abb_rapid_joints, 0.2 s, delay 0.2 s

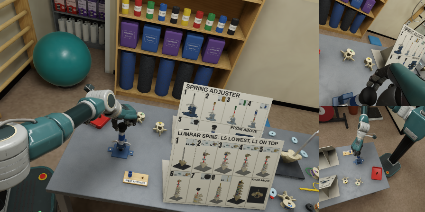R joints 112 53 -124 112 -108 39 -139, 550 -134 178, 0 1 -100, 88 47 0, 34, tips 15 22 125, 24 70 126, 6 71 125, -10 40 66, -22 39 60. Torso joints 666. Base. Camera 426 -710 846, 31 67 -67, 95 -27 16
MoveAbsJ [112.0,53.1,-123.6,111.8,-107.9,39.0,-139.5], vmax, fine, tool0;
g_MoveTo 33.9;
Set_thumb [15.3,21.6,124.6];
Set_index [23.7,70.2,125.7];
Set_middle [6.1,70.9,125.4];
Set_ring [-9.7,40.0,65.8];
Set_little [-21.5,38.9,59.5];
Set_torso [665.7];
Set_base [0.0,0.0,0.0];

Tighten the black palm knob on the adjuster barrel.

MoveAbsJ [111.4,52.6,-122.9,113.3,-114.1,42.7,-128.2], vmax, fine, tool0;
g_MoveTo 14.3;
Set_thumb [18.1,51.4,115.8];
Set_index [21.9,53.5,121.9];
Set_middle [6.1,57.1,120.9];
Set_ring [-9.7,39.9,62.8];
Set_little [-20.5,38.9,56.5];
Set_base [0.0,0.1,0.0];
